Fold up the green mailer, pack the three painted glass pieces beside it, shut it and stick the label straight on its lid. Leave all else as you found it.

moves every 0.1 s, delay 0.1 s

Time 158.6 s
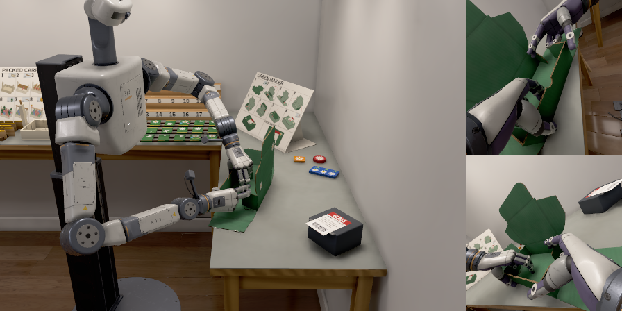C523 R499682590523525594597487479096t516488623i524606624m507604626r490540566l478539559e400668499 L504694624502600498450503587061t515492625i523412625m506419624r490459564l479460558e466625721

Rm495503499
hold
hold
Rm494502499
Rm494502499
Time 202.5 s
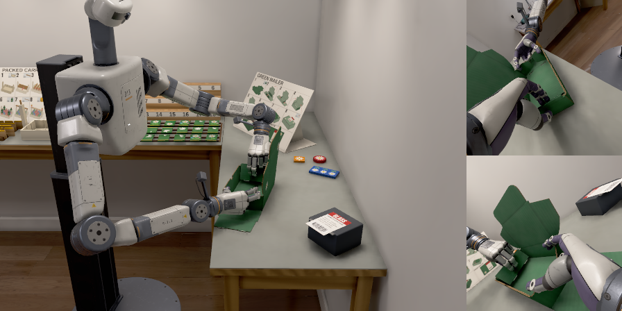C523 R507682587523525594597491479085t523498625i524598626m510598625r490541565l479540559e408665496 L520686635500600499524501597019t516468623i524434625m507433625r490459563l479460557e468642709

L501508501503500500500
L501511501504500500500l500500499
L501513501504500500500r500500499
L501515501504500500500
L501515501504500499500t500498500
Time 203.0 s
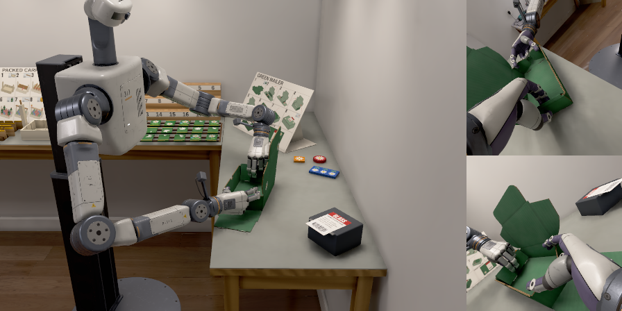C523 R507682586523525594597491479084t523499625i524598626m510598625r490541565l479540559e408665496 L520688634501600503524497597018t516468623i524436625m507435624r490459562l479460556e468642708

L502515501504500499500t500497500l500500499
R501510500 L501517502504500500500t501495499i499503500m499503500r499500500
L501519502504500501500t501494498l500500499
L501520503504500501500t500492498i499505499m499505499r500500501
L501519503t500490498i500506499m500506499l500499499
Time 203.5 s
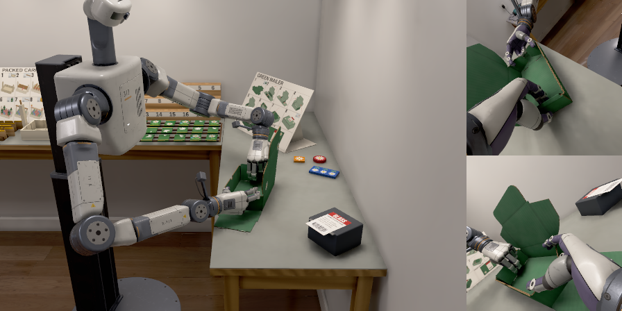C523 R507682586523525594597491479084t522499625i524598626m510599625r490541565l479540559e409665496 L520690634505600508524491597016t516469623i523438625m506437624r490458556l478460555e469643707

Lt500489497r500500503
L501516504501499503500t501487497i500505499m500505499l501499499
Lt501485495i499505498m500505498r500500503l501500499
Lt501484495i499506498m500506498l501500498
Lt501483494i499506498r500500502
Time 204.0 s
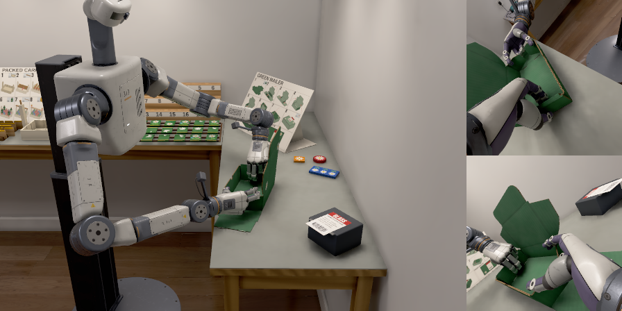C523 R507682586523525594597491479084t523499625i524598626m510599625r490541565l479540559e409665496 L520691634506599510524489596012t516469624i523441624m506441623r490457555l478459553e469643707

Lt501482494i499506498m499506498l500499498
Lr500500501
hold
L501516504501499503500
L501519504505499502500
L501519503506498501500
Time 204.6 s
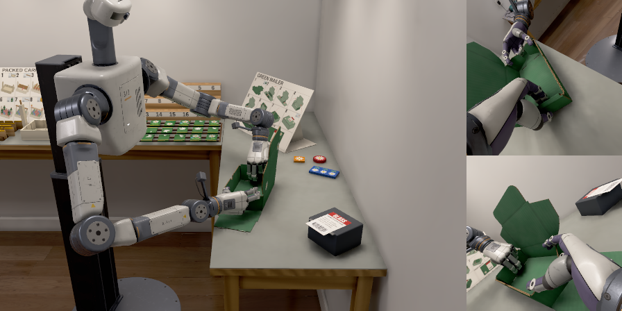C523 R507682586523525594597491479084t522499625i524598626m510599625r490541565l479540559e409665496 L520691634506599512525487596011t516469624i523442624m506442623r490457554l478458551e470643706

hold
L500517504501499503500
L500517504
hold
hold
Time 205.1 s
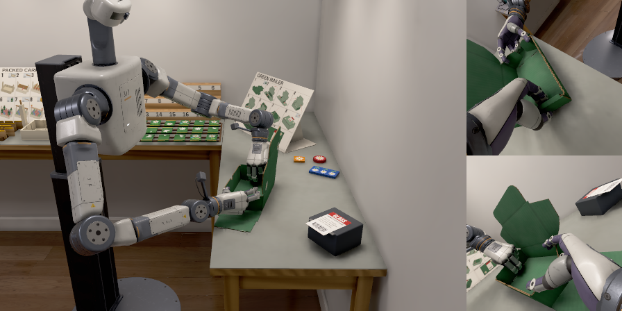C523 R507682586523525594597491479084t522499625i524598626m510599625r490541565l479540559e409665496 L520692634507598517524481595008t516468623i523445623m506445622r490457553l478458551e471643705

hold
L500518504500498503500
L500519503501498503500
L500520503502499503500
L500521503
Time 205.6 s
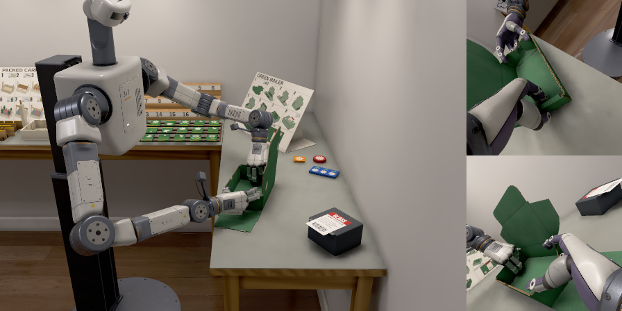C523 R507682586523525594597491479084t522499625i524598626m510599625r490541565l479540559e409665496 L521692634508598520524479595007t516468623i522446622m506446622r490457552l478458551e471643705

hold
hold
hold
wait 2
L503503501500500501500
hold
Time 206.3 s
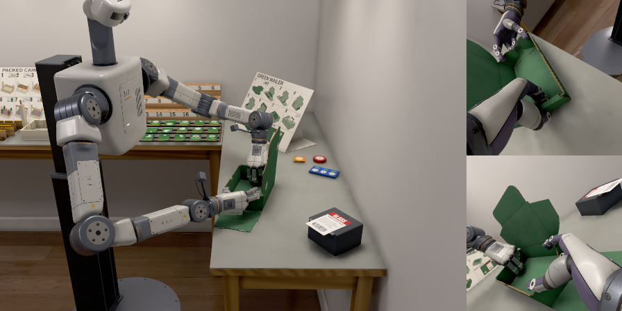C523 R507682586523525594597491479084t522499625i524598626m510599625r490541565l479540559e409665496 L521693634509597521524478595006t516468623i522447622m506446622r490457552l478458551e471643705

L503503500
Lt501483495i500504500m500504499
hold
L502501500500500500500i499504499
Lt501482494i499504498m500504498
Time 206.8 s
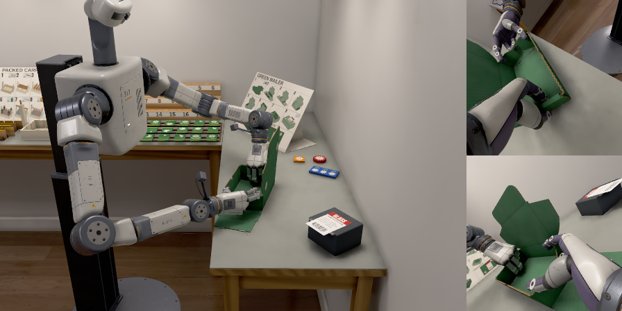C523 R507682587523525594597491479083t522499625i524598626m510598625r490541565l479540559e408665496 L521692634510597521524477594005t516467624i523446624m506446623r490457554l478458551e471643705

Lt501483494
Li499505498
L501501500500500500500
hold
hold
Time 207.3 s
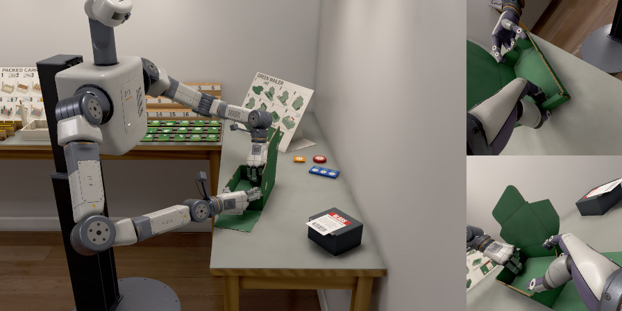C523 R507682587523525594597491479083t522499625i524598626m510597625r490541565l479540559e408665496 L521692634511597522524476594005t516465624i522445624m506445623r490456554l478458551e471642705

Lt501482494i499508497m500507497
Lt501484495i499507498
R500507500 Lt500493498i500503499m500503499r500500501
R500503500 Lt500501500i500499500m499499500r500500501
R500501500 Lt500502500i500497500m500497500r500500501
Lt500504500i500495500m500495500r499500500
Lt500512500i500485501m500485501r500501502l500501501
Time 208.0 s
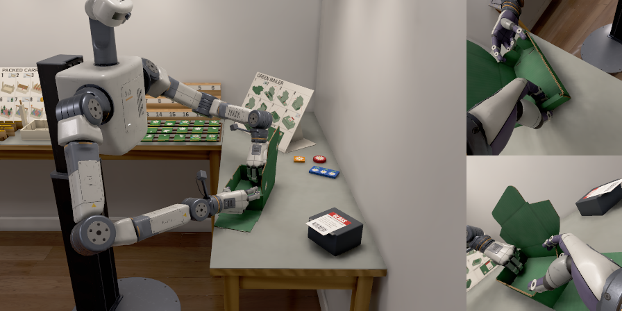C523 R507681587523525594597491479083t519499625i524598626m508597625r490541565l479540559e408665496 L521692634511597522524476594011t516469624i523443624m506442623r490456555l478458551e471642705

R501504499 Lt499513499i501486501m500486501r500503507l501502505
Lt499508500i501489501m500489501r500504507l500501503
Lr500502510l501501506
Lm500498501l501501504
Li500499500r500501508
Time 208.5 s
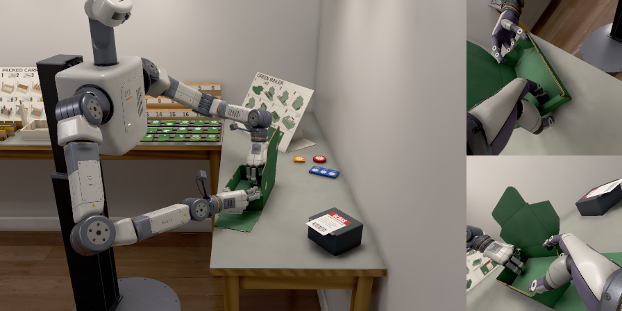C523 R507681586523525594597491478084t518499625i524598626m507597625r490541565l479540559e408665496 L521691634512597522524476594037t515480624i524428625m506427625r490459562l478461558e471642705

Li500499500r500500508l500500502
R501502500 L501500502500499502500r500500507l500500501
R501497500 L499495502500497503500
R502492500 L499493501500497503500r500500503
R501487499 Lr500500502
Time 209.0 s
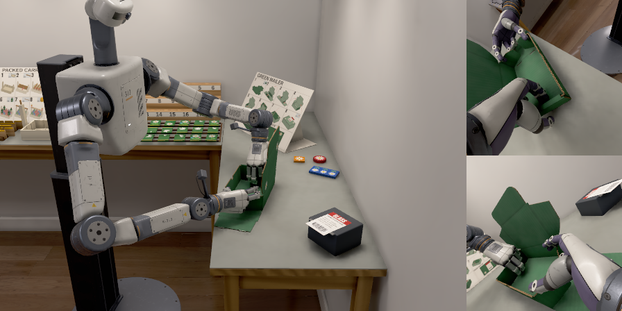C523 R507680587523525594597492478084t516498625i524598626m507597625r490541565l479540559e408665496 L521691634509597522523476594037t515480624i524427625m506427625r490459572l479461559e471642705

R500483498t500505500i500494500m500495500 L500498500500499501500r499500500
R498481496t500513501i500490501m500491500r500500498l500500498 Lr500500497
R495482489t500502500i500497500m500496501r500500501l500499501 L499498500498500501500
R491486479t500508499i500490499m500488500 L500493500494500502500
R488491470t500506499i500492499m500488500 L500489501490500502500r500500498
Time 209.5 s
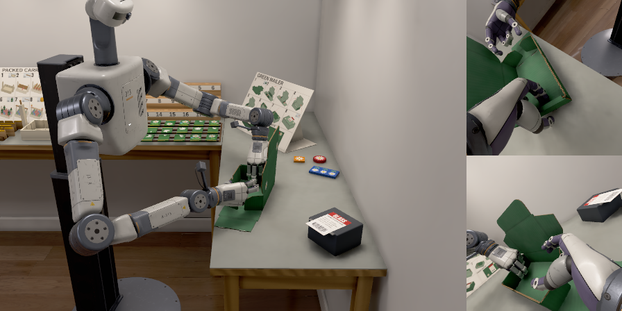C523 R506673584523525594597492478071t515505625i524591626m506590626r490540565l478539558e409662493 L520690634507597521523478595037t515480624i524427625m506427625r490459570l479461559e472642705

R486495466t500508499i500490499m500488499r500500501 L500486501488500502500r500500498
R486496465t500510500i500489500m500495500 L499490501490500502500r500500498
R486496464t500509500i500495500m500495500 L500494501r500500498
R489496471t500503500i500495500m500496500
R494498483t500503500
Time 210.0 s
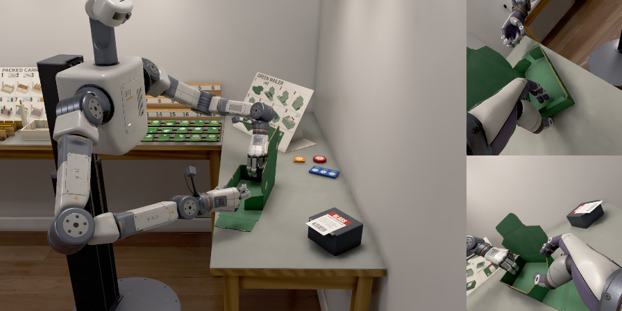C523 R499670567523526594597492478042t515519625i524576625m506575625r490540566l478539560e399649479 L520685634504600508523492597037t515480624i524427625m506427625r490459567l479461559e469641709

Rt500505499i500496500m500498499r500500499
Rt500502500i500499500m500499500r500499500 L500501500
Rt500506499i500497500m500496500r500500499l500500499
Rt500499500i500501500m500500501r500500501l501500500
hold
R499500500i500501500 L499500500
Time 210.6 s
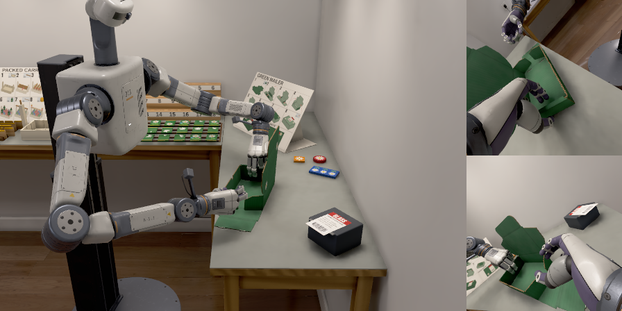C523 R499670566523525594597492478033t515523624i524572625m506571625r490540565l478539559e399648478 L520685634504600508523492597037t515480624i524427625m506427625r490459567l479461559e469641709

R497499500 L498500500
hold
hold
hold
hold
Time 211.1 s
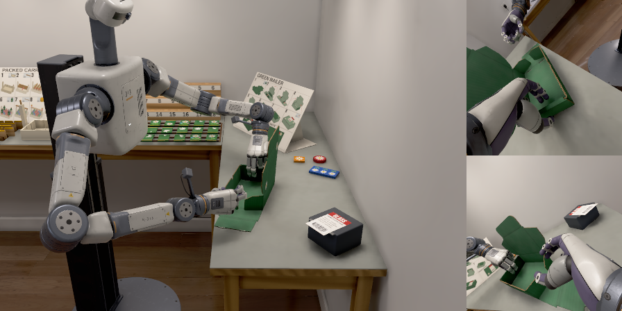C523 R498669566523525594597492478037t515521624i524573625m506573625r490540566l479539560e398648478 L520685634504600508523492597037t515480624i524427625m506427625r490459567l479461559e469641709

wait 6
R501501500498500501500
R503501501496500501500
R506502502492501502500
R508503503489502502500
R509504503485502503500
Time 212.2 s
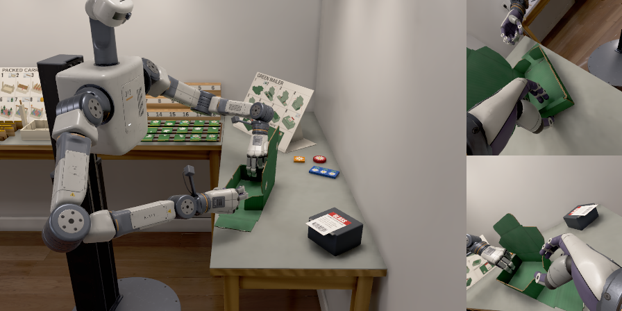C523 R500670566523534591597492478037t515521624i524573625m506573625r490540566l479539560e401647477 L520685634504600508523492597037t515480624i524427625m506427625r490459567l479461559e469641709

R509505503482502503500e516497500
R508504501478501504500e519496500
R506505500475501505500e520496501
R503504497473500506500e522494501
R500504495472499507500e524492501
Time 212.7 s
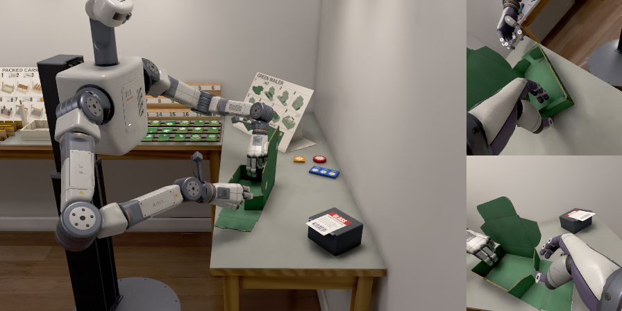C523 R503673566522561576597492479037t515521624i524573625m506573625r490540566l479539560e407646477 L520685634504600508523491597037t515480624i524427625m506427625r490459567l479461559e469641709

R496502492471498508500e524491501
R493500488470497508500e524490501
R490498485470497508500
R488496483471496508500
R486495482473496508500
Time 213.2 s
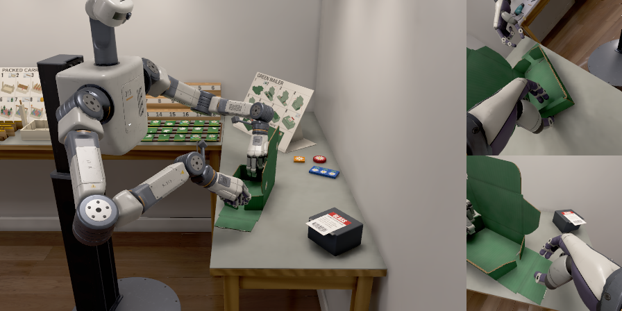C523 R500675560511591541599495485037t515521624i524573625m506573625r490540566l479539560e418642478 L520685634504600508523492597037t515480624i524427625m506427625r490459567l479461559e469641709

R486493481475497507500
R486493482479497507500
R488492484482498506500e512494502
R490494487486498505500
R493495492490498503500
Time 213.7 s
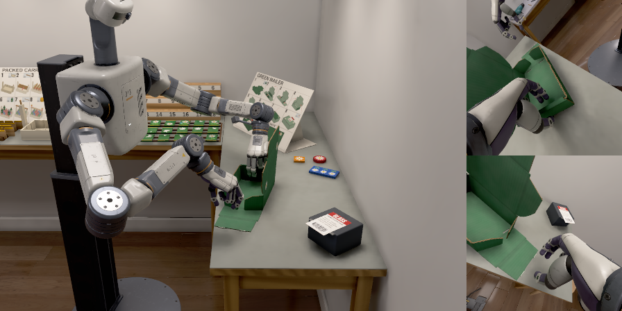C523 R493672550498600505600502491037t515521624i524573625m506573625r490540566l479539560e426636478 L520685634504600508523492597037t515480624i524427625m506427625r490459567l479461559e469641709

R497498495
R499499498498500501500
hold
hold
hold
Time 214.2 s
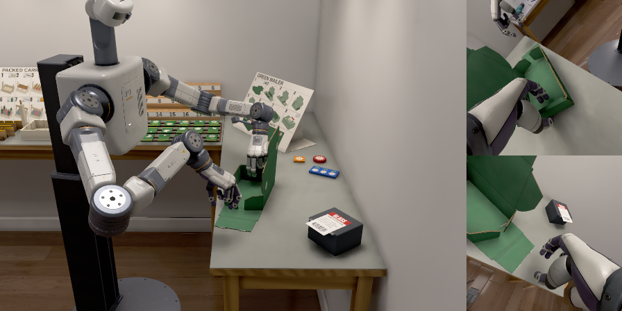C523 R492671548497600500600503491037t515521624i524573625m506573625r490540566l479539560e427635478 L520685634504600508523492597037t515480624i524427625m506427625r490459567l479461559e469641709

L495488504497500502500
L490476508494499503500t500496500i500504500m500504500
L487471506493493502500t500495499i500502500m500503499r500500499
L487477500493486501500t500497500i500503500m500503500
L490485493495481500500t500494499i500502500m500503499r500500499
L492492490496479499500t500502500i500499500m500499500
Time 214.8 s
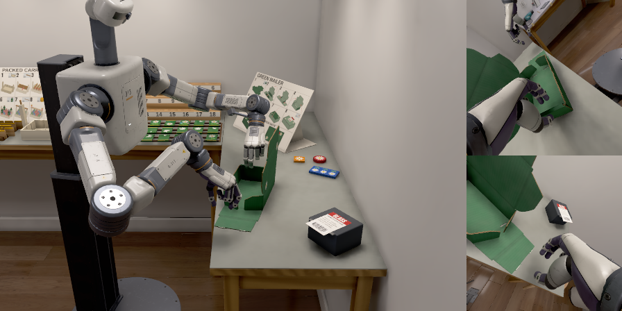C523 R492671548497600500600503491037t515521624i524573625m506573625r490540566l479539560e427635478 L515676635501600499512501599030t515476624i524430625m506430625r490459566l479461559e463638716

L494496487497479498500t500494499i500504499m500503499r500500499l500500499
L494497487497479498500t500502501i500500501m500499501r500501500l501500500
L495497486498479498500i500500501
L494497487498478498500r500500501l500500501
L494497486497478498500
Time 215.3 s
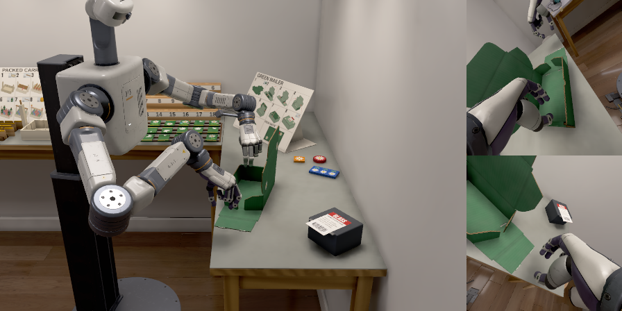C523 R492671548497600500600503491037t515521624i524573625m506573625r490540566l479539560e427635478 L513674629505600496478505597029t515475624i524431626m506431625r490460566l479461559e459638719

L495498487497479498500
L498500485499479499500
R501501502t500494500i500506500m500506500 L502505485501480500500
R505507508503500499500t500493500i500507500m500507500 L510513486503486501500
R510513516507500499500 L516522490506493503500
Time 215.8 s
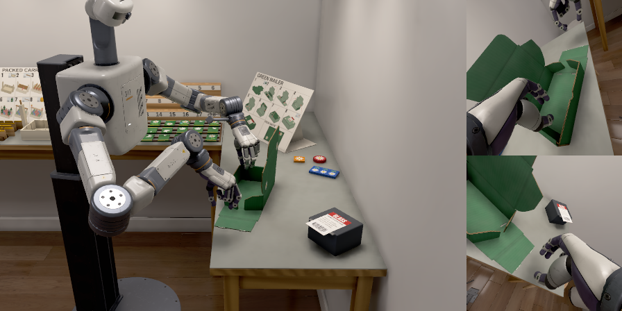C523 R492671549497600500600503491043t515518624i524576625m506576626r490540566l479539560e428636479 L512674623508600497447507585029t515475625i524431626m506430625r490460566l478461560e458644715

R513518522510501498500 L516530493508498505500
R514518524510501498500 L510534496509500506500
R513519523510501498500 L504534498507501504500
R513518523510501498500 L501532499504501502500
R513518523511501497500 L500528500
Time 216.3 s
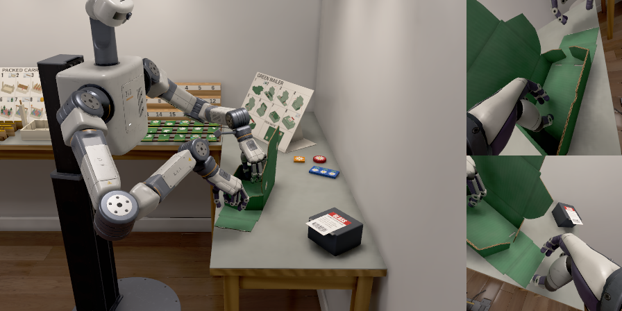C523 R498679559499599515600502491051t515514624i524580625m506580626r490540566l479539560e429644484 L517688620501600508445494583029t515475625i524431626m506430625r490460566l478461560e462650707

R513517524510501497500 L500524500
R512516524508501498500 L501518500
R511513524506502499500e508513516 L500518502i500498500
R511510525504503499500e511512518 L499518503i500496501
R510506525502504499500 Li500494502
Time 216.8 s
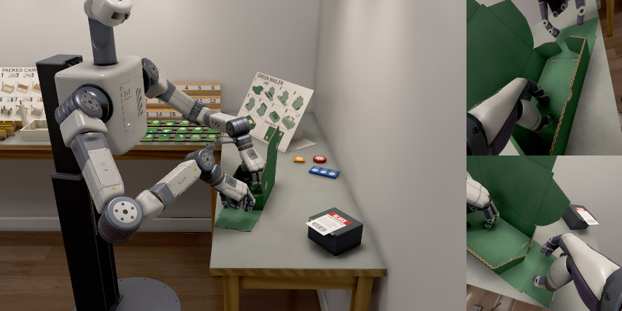C523 R503686569503596527599500489051t515514624i524580625m506580626r490540566l479539560e430650490 L517694619502600507445496583027t515475625i523435624m506431625r490460566l478461560e461652706

R509504526500504500500 Li501492502
R509503525500504500500
R509503525500504500500 Li501490503m500498501
R509504524500505500500 Li501490503m500498501
R508505524500507500500 Li501489503
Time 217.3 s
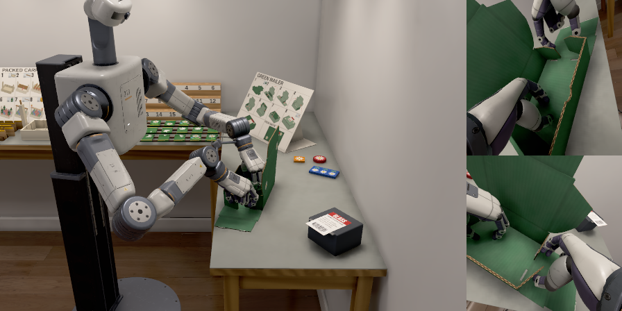C523 R506688581505596529599500483051t515514624i524580625m506580626r490540566l479539560e436655500 L517694619502600506445496584027t515475625i523435624m506432625r490460566l478461560e461652706

R508505523500508500500 Li501488503m500497501
R507505521500508501500e512507525 Lt500501500i501487504
R507505519500506501500t501499501 Li501486504m500497502
R507504517500504500500 Li501485504
R507504516500503500500i501501501 Li502484503
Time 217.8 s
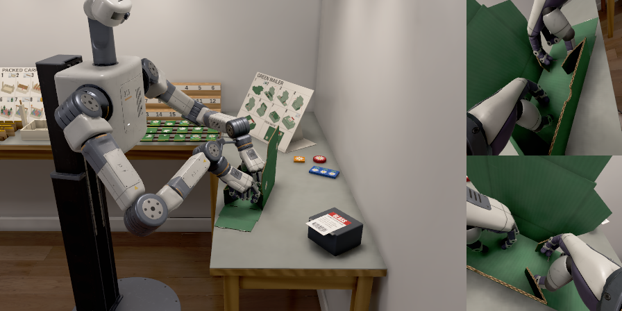C523 R509689591508596528596500472051t514514624i523580625m506580626r490540566l479539560e442659512 L517694619502600506445496584028t515476625i523435624m506431625r490460566l478461560e461652706

R505503510t501499500 Li502483503
Li502482503
Rm501501500 Li502481503
R502501499 Li502480503
R500501491 Li502479503
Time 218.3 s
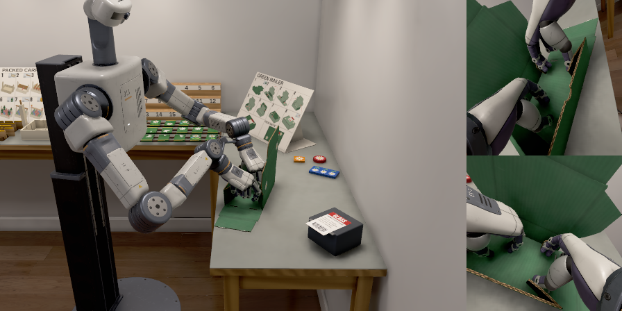C523 R510690595509596528595500469052t515513625i524581626m506580626r490540566l479539560e443660516 L517694619503600506445497584028t515476625i523435625m506430626r490460566l478461560e461652707

R498501481i499499499 Li502478502
R496501471500498500500 Li503478502
R494500466500496500500t500505500i500494500m500495500e485491466 Li503478502
R492499463499494501500i500495500 Li503477502
R492498462496493502500i500495500m500495500 Li503476502m501500500
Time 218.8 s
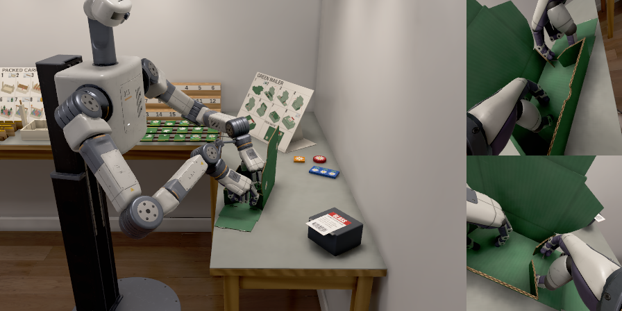C523 R507689584509596528596499472047t516515625i524577626m507578626r490540566l479539560e439659508 L517694620503600506445497584029t515476624i523434625m506429626r490460566l478461560e460652707

R491499464491492503500t499501500i500499500m500499500
R490500466485492504500t500508499i500496500m500496499r500500499l500501499 Li503475502m500501500
R489501469481493505500t500503500i500499500m500498500r500500499l500501500 Li503475501
R490501471480493505500t500507499i500496499m500496499l500500499e506483488 Li503474501
R490502472480493505500t500498500i500501500m499500500r500500501l500500501e507484490
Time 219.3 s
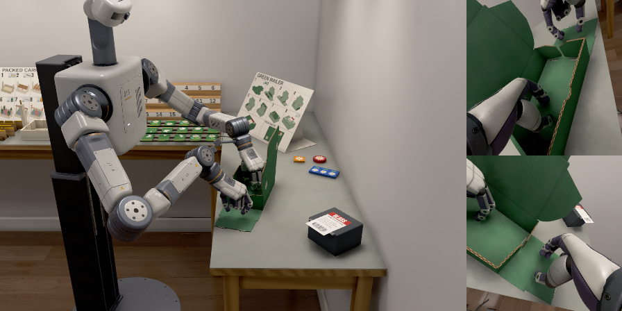C523 R501689568502600510599500484036t515522624i524572625m507573625r490540566l479539559e435652495 L517694620503600506445497584029t515476624i524433625m507430625r490460566l478461560e460652707

R490502472480493505500m500501500e506485491 Li503474502m499501500
R489502473480494505500e505488493 Li502473502
R490502472480494505500 Lm499502500
R490503472479493505500 Li503472502
R490503474481493505500 Lm500501500
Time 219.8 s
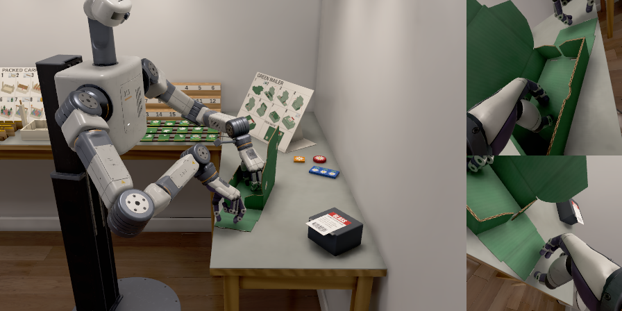C523 R494689552495596474600504495038t515520624i524573625m507573625r490540567l479539560e437644490 L517694620502600506445497584029t515476624i523433624m506431625r490460566l478461560e460652707

R494502483487496504500
R499502491 Lm501499500
hold
hold
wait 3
R505503500
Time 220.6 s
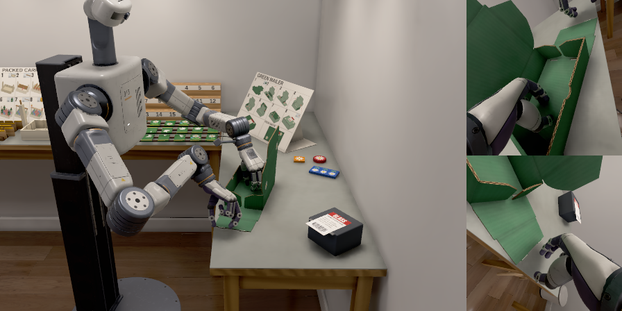C523 R491689547493593463600507498038t515520624i524573625m507573625r490540567l479539560e437643489 L517694620502600506445497584030t515476624i524432625m507430625r490460566l478461560e460652707

R506503499
hold
R504502499
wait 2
R503507500
R503512501
